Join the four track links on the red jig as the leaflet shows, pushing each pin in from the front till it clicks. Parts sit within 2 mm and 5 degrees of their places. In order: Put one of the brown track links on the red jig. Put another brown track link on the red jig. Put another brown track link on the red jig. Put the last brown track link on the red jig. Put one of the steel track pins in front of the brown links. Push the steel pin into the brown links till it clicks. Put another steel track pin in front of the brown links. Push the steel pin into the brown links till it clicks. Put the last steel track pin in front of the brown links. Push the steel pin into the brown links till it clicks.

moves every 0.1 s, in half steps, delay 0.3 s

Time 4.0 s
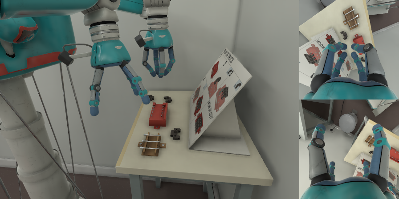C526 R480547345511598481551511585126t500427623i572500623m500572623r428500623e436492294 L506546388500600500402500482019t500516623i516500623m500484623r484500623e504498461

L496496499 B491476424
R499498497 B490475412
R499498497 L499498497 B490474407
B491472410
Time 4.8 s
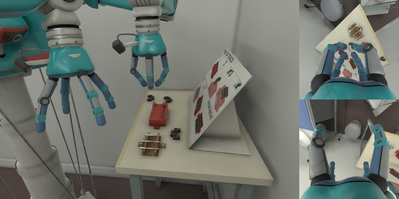C526 R461547328505598479572511568126t500427623i572500623m500572623r428500623e405492291 L498546363500600500400500509019t500516623i516500623m500484623r484500623e516498433

hold
R503496505 L500498506
hold
hold
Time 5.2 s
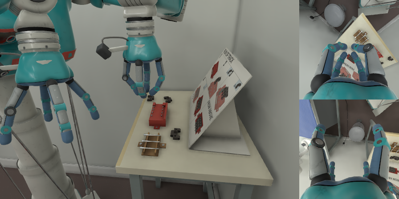C526 R456547322503598478578511561126t500427623i572500623m500572623r428500623e396492290 L496546352500600500402500519019t500516623i516500623m500484623r484500623e520498421

L500496500
hold
hold
hold
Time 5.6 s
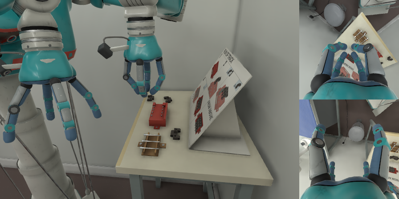C526 R457547323503598478578511562126t500427623i572500623m500572623r428500623e398492291 L496546354500600500402500517019t500516623i516500623m500484623r484500623e520498423

hold
R500502500 L500502500 B500500500
R499510502e499524502 L499512502e498522499
R497526501e497546501 L497524503e496544499
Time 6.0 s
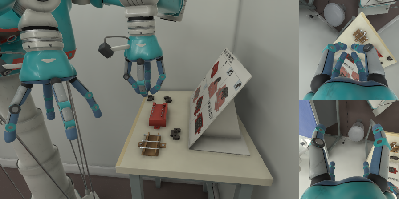C526 R457547323503598478578511562126t500427623i572500623m500572623r428500623e398492291 L496546355500600500401500517019t500516623i516500623m500484623r484500623e520498423

R499540504e499558504 L499538502e496556501
R500550500e497562503 L500550500e496560501
R500548500e497560503 L497548501e496556501
R497540501e499552502 L497540501e498548499
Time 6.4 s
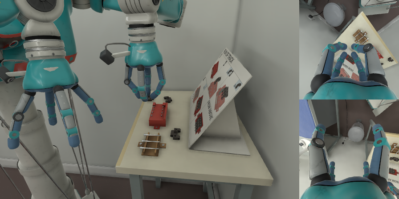C526 R457553323503598478577511562126t500427623i572500623m500572623r428500623e397501291 L496552355500600500401500517019t500516623i516500623m500484623r484500623e519506423

R497536503e500548500 L497538501e498548499
R497538501e499550502 L499538502e498550499
R499538502e499550502 L499536502e498548499
R499536502e499548502 L500536500e498548499
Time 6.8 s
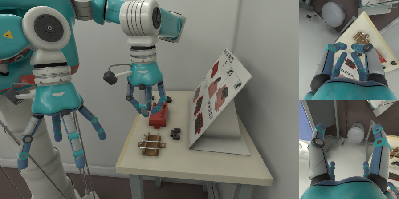C526 R457563323503598478578511562126t500427623i572500623m500572623r428500623e397513292 L496563355500600500401500517019t500516623i516500623m500484623r484500623e518518423

R499532502e499548502 L497534501e499548497
R499522502e502544501 L497522501e501544496
R497510501e502528501 L499508502e499528497
Re499510502
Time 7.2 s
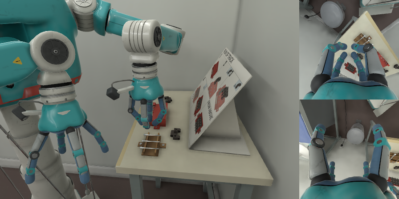C526 R457572323503598478578511562126t500427623i572500623m500572623r428500623e397523292 L496571355500600500401500517019t500516623i516500623m500484623r484500623e518528423

hold
L497500501
hold
R500498500 L501498503
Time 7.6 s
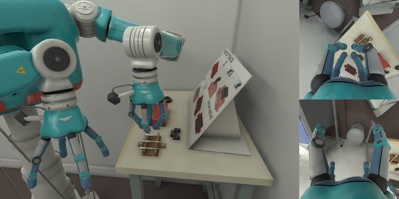C526 R457573323503598478578511562126t500427623i572500623m500572623r428500623e397527292 L496572355500600500401500517019t500516623i516500623m500484623r484500623e518531423

L504498512
L511498525e509480529
L523498544e514464551
L536496563500498500500e509464573
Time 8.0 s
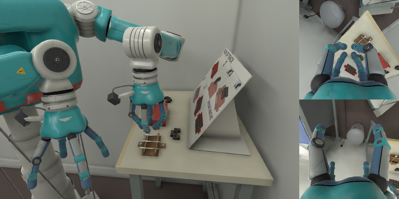C526 R457573323503598478578511562126t500427623i572500623m500572623r428500623e397527292 L497572356500600500401500517019t500516623i516500623m500484623r484500623e518531424

L541498577
L546500583500498500500
L546512583500498500500
L546526581500498500500
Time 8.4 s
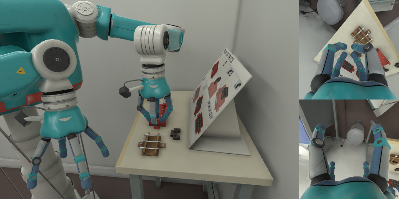C526 R457573323503598478578511562126t500427623i572500623m500572623r428500623e397527292 L504572368500600500401500516019t500516623i516500623m500484623r484500623e520524439

L544550576500498500500e476488576
L540570569
L529580550500498500500
L517576531
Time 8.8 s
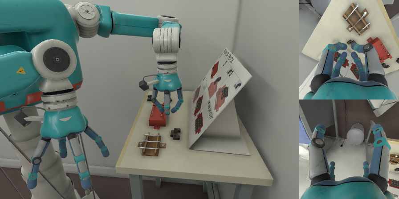C526 R457573323503598478578511562126t500427623i572500623m500572623r428500623e397527292 L514579386500600500401500515019t500516623i516500623m500484623r484500623e516518458

L508558515
L503534505
L500516500
hold
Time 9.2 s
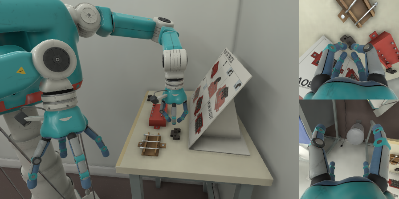C526 R457573323503598478578511562126t500427623i572500623m500572623r428500623e397527292 L519595393500600500401500514019t500516623i516500623m500484623r484500623e513522463

L498498499
hold
hold
hold
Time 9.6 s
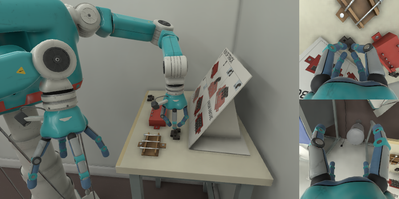C526 R457573323503598478578511562126t500427623i572500623m500572623r428500623e397527292 L519597393500600500401500514019t500516623i516500623m500484623r484500623e513524463

hold
L505512504500508500500
L508526507500514500500
L504530506500510500500
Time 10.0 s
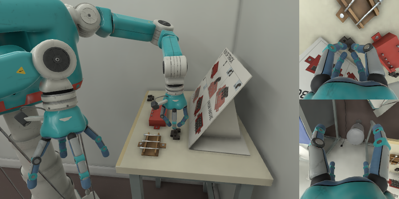C526 R457573323503598478578511562126t500427623i572500623m500572623r428500623e397527292 L519597393500600500401500514019t500516623i516500623m500484623r484500623e513524463

L501526503
L499516502
L500508500
hold
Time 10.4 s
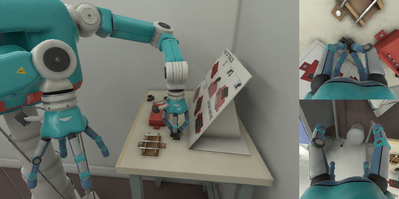C526 R457573323503598478578511562126t500427623i572500623m500572623r428500623e397527292 L520604394500600500402500521019t500516623i516500623m500484623r484500623e512527463

hold
L499498502t500496500i496500500m500504500r504500500
Lt500495500i495500500m500505500r505500500
Lm500505500
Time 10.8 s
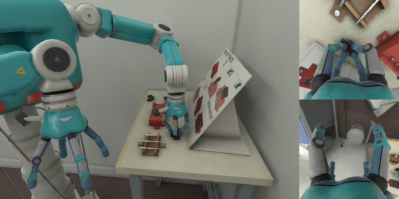C526 R457573323503598478578511562126t500427623i572500623m500572623r428500623e397527292 L520605394500600500402500521019t500516623i516500623m500484623r484500623e512528462

Lt500495500i495500500m500505500r505500500
Lt500495500i495500500m500505500r505500500
Lt500501500i495500500m500505500r505500500
Lt500501500i495500500m500501500r501500500
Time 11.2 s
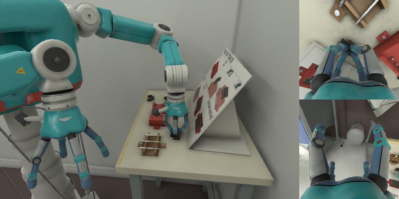C526 R457573323503598478578511562126t500427623i572500623m500572623r428500623e397527292 L520605394500600500402500521010t500511623i511500623m500489623r489500623e512528462

Lt500496498i495500498m500506497r505500498
Lt500490496i489500494m500512493r511500494
Lt500487493i484500489m500518489r517500489
Li483500489m500518489r517500489
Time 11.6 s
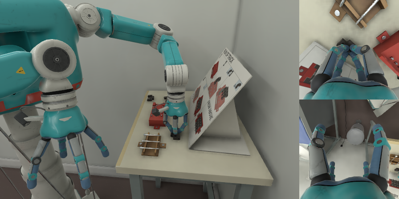C526 R457573323503598478578511562126t500427623i572500623m500572623r428500623e397527292 L520605394500600500402500521008t500511623i509500624m500490624r490500624e512527462

Li484500489
hold
hold
L497484501
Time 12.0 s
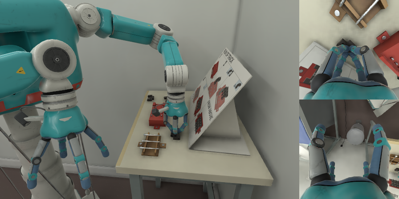C526 R457573323503598478578511562126t500427623i572500623m500572623r428500623e397527292 L520605394500600500402500521005t500509623i508500623m500491623r492500623e512528462

L497466503500502500500
L496442511500512500500
L490430524500528500500
L482440547500552500500
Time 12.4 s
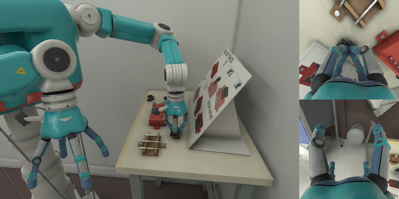C526 R457573323503598478578511562126t500427623i572500623m500572623r428500623e397527292 L520602394500600500402500521005t500509623i508500623m500491623r492500623e512525463

L474462569500572500500
L471480581500582500500
L469494586502586501500
L467498590502590501500
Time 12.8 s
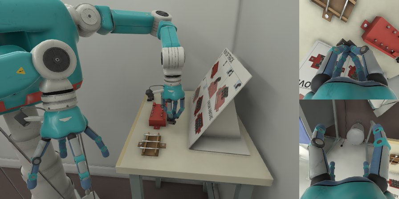C526 R457573323503598478578511562126t500427623i572500623m500572623r428500623e397527292 L517590404500600500416500555005t500509623i508500623m500491623r492500623e511509471

L467500590500590500500i485499490r516499490
L471498585500586500500
L475498574500578500500
L482506553500560500500
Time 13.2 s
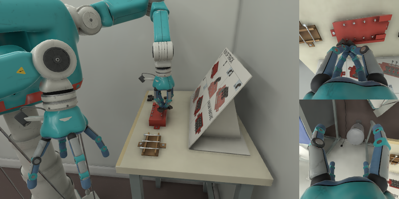C526 R457573323503598478578511562126t500427623i572500623m500572623r428500623e397527292 L510589423500600500468500595005t500509623i508500623m500491623r492500623e504486476

L487512533501538503500
L494514517501518503500
L498512506500506500500t500488493i485499491r516499490
L500506500
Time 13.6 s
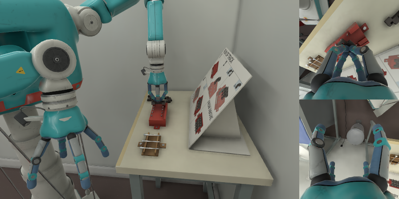C526 R457573323503598478578511562126t500427623i572500623m500572623r428500623e397527292 L506591436500600500513500599005t500509623i508500623m500491623r492500623e501476474

hold
L500498500
Li485499491m501517489r516499490
Li485499491m501517489r516499490
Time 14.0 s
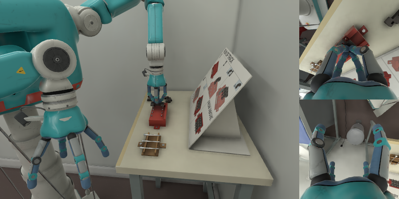C526 R457573323503598478578511562126t500427623i572500623m500572623r428500623e397527292 L506593436500600500516500599005t500509623i508500623m500491623r492500623e501478475

Li485499491m501517489r516499490
Li485499491m501517490r516499490
Li485498491m501517490r516498490
Li485498491m501517490r516498490
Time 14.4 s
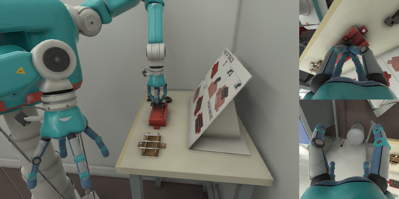C526 R457573323503598478578511562126t500427623i572500623m500572623r428500623e397527292 L506593436500600500516500599005t500509623i508500623m500491623r492500623e501478475

Li485498491m501517490r516498490
Li485498491m501517490r516498490
L501500503501500498500i486498491m501517490r516498490
L503502505501502498500i486498491m501517490r516498490
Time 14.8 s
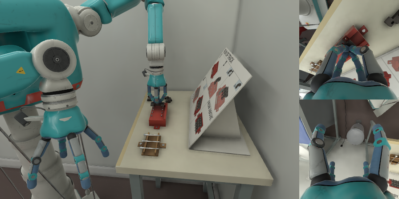C526 R457573323503598478578511562126t500427623i572500623m500572623r428500623e397527292 L506593436500600500516500599005t500509623i508500623m500491623r492500623e501478475

L502504507501502498500i486498491m501517490r516498490
L502504507501502498500i486498491m501517490r516498490
L503506505i486498492m501517490r516498490
L501508503i486498492m501517490r516498490
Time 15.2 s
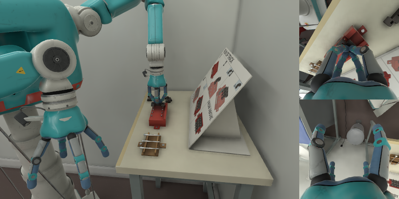C526 R457573323503598478578511562126t500427623i572500623m500572623r428500623e397527292 L506594437501600501517499599005t500509623i508500623m500491623r492500623e502478475

L500508500i486498492m501517490r516498490
L500508500i486498491m501517490r516498490
L500506500i486498491m501517490r516498490
L500504500i486498491m501517490r516498490
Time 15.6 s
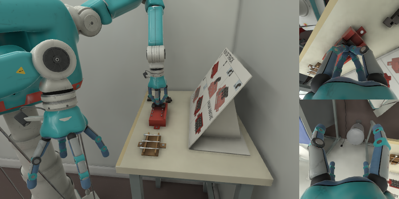C526 R457573323503598478578511562126t500427623i572500623m500572623r428500623e397527292 L507596438501600501517499599005t500509623i508500623m500491623r492500623e502481476

Li486498492m501517490r516498491
Li485498492m502517490r515498491
Li485498492m502517490r515498491
Li485498491m502517490r515498491
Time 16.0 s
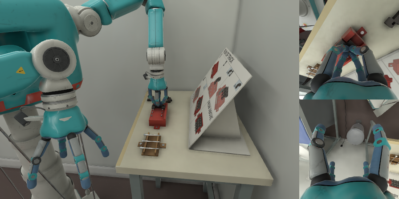C526 R457573323503598478578511562126t500427623i572500623m500572623r428500623e397527292 L507597438501600501517499599005t500509623i508500623m500491623r492500623e502482477

Lt500490495i488498494m501513493r511498494
Lt500497498i496499498m500505498r504499498
L497498501t500501500i501500500m500499500r499500500
L497496501t500502500i502500500m500498500r498500500
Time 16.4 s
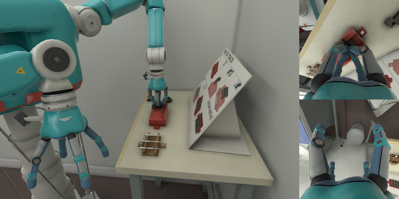C526 R457573323503598478578511562126t500427623i572500623m500572623r428500623e397527292 L507597438501600501517499599005t500509623i508500623m500491623r492500623e502482477

L499494502t500503500i503500500m500497500r497500500
L500484500
L497474501t500503500i503500500m500497500r497500500
L497466508500498500500t500503500i505500500m500496500r495500500
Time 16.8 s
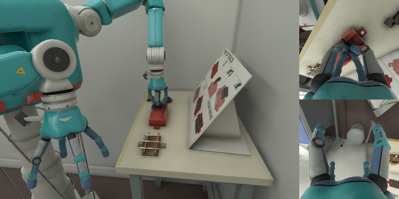C526 R457573323503598478578511562126t500427623i572500623m500572623r428500623e397527292 L507596438501600501517499599010t500512623i511500623m500488624r490500623e502482476

L495466521500496500500t500503500
L488478549500492500500
L481492576500488500500
L475498597498486499500
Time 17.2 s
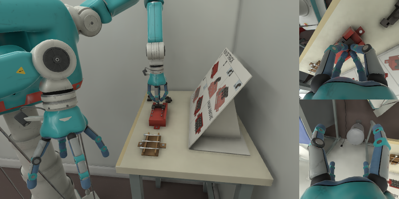C526 R457573323503598478578511562126t500427623i572500623m500572623r428500623e397527292 L506590439501600501516499599017t500515623i515500623m500485623r486500623e500473473

L474498609497484501500
L474500609499484502500
L477506598500486500500
L484520573500488500500
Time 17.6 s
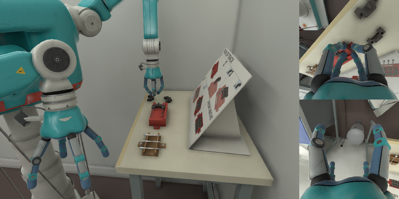C526 R457573323503598478578511562126t500427623i572500623m500572623r428500623e397527292 L501589459501600500505500600019t500516623i516500623m500484624r484500623e496464471

L486532546499492502500
L493532521
L498524506
L499512502
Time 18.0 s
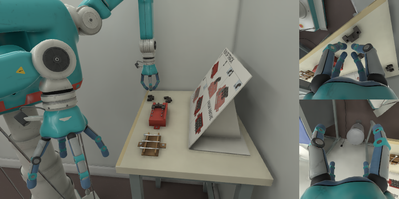C526 R457573323503598478578511562126t500427623i572500623m500572623r428500623e397527292 L497594476500600499497501600019t500516623i516500623m500484624r484500623e493467478

hold
hold
hold
hold
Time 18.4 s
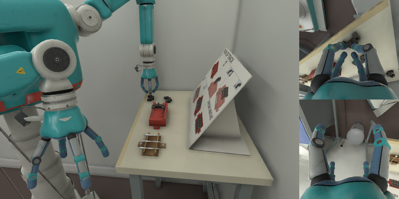C526 R457573323503598478578511562126t500427623i572500623m500572623r428500623e397527292 L497597476500600499497501600019t500516623i516500623m500484624r484500623e494471480

hold
hold
L501510504501512498500
L501522509501522498500
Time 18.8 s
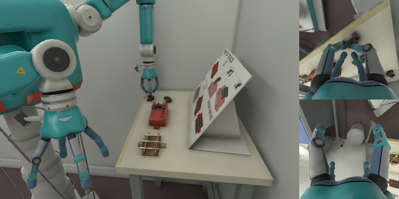C526 R457573323503598478578511562126t500427623i572500623m500572623r428500623e397527292 L497597476500600500497500600019t500516623i516500623m500484624r484500623e494471480

L502526507500516500500
L501524503
L500516500
L500508500
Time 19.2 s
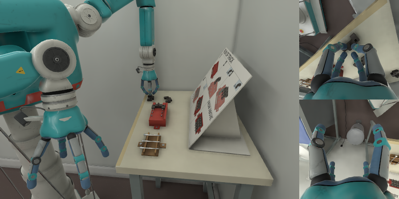C526 R457573323503598478578511562126t500427623i572500623m500572623r428500623e397527292 L497601478500600500507500600019t500516623i516500623m500484624r484500623e495475481

L499502502
hold
hold
Lt500496500i495500500m500505500r504500500
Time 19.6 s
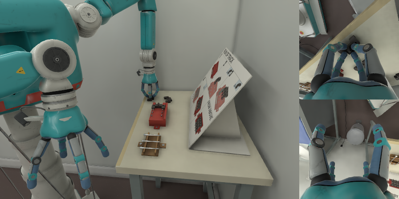C526 R457573323503598478578511562126t500427623i572500623m500572623r428500623e397527292 L497604478500600500507500600019t500516623i516500623m500484623r484500623e496478482

Lt500495500i494500500r505500500
Lt500495500m500506500r505500500
Lt500495500i494500500m500506500r505500500
L500500500t500500499i494500500m500506500r505500500
Lt500501500i499500500m500506500r506500500
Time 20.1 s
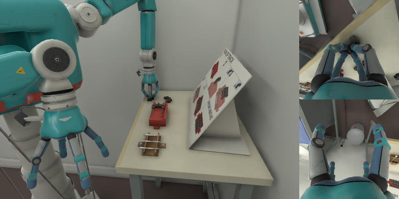C526 R457573323503598478578511562126t500427623i572500623m500572623r428500623e397527292 L497604478500600500507500600012t500513623i513500624m500487623r487500623e496478482

Lm500506499r501500499
Lt500494498i491500495m500507496r507500496
Lt500489495i484500491m500512492r513500492
Lt500486493i480500488m500516489r518500489
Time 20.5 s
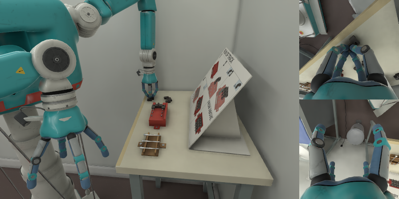C526 R457573323503598478578511562126t500427623i572500623m500572623r428500623e397527292 L498604478500600500507500600007t500512623i511500625m500492624r490500624e496478482

Lm500516489
hold
Lt500489494
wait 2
L500484500
L501466498
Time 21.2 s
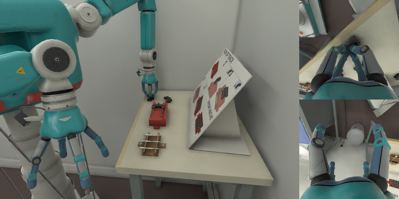C526 R457573323503598478578511562126t500427623i572500623m500572623r428500623e397527292 L497604478500600500507500600003t500510623i509500624m500494623r491500623e496478482

L501446490500490500500
L504434476501476503500
L507444454503456505500e505448449
L512464432502438507500e512470451
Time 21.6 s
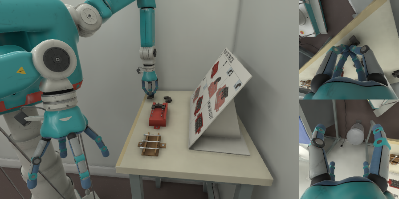C526 R457573323503598478578511562126t500427623i572500623m500572623r428500623e397527292 L498598477500600500504500600003t500510623i509500624m500494623r491500623e494471480

L516480415502424507500e512490470
L518492405504416508500
L517496400506414508500
L519496399506414506500t500488493i481499489m499515490r517499490
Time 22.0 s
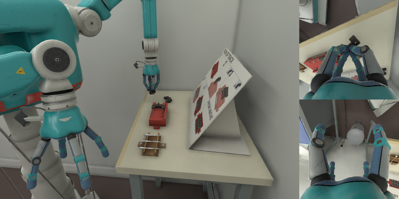C526 R457573323503598478578511562126t500427623i572500623m500572623r428500623e397527292 L501589463496600501462497592003t500510623i509500624m500494623r491500623e496464470

L520498403509416505500i481499489m499515490r517499490
L518498411509420505500i481499489m499515490r517499490
L514502433507436504500i482498489m499515490r516498490
L510508457506456502500i482498489m499515490r516498490
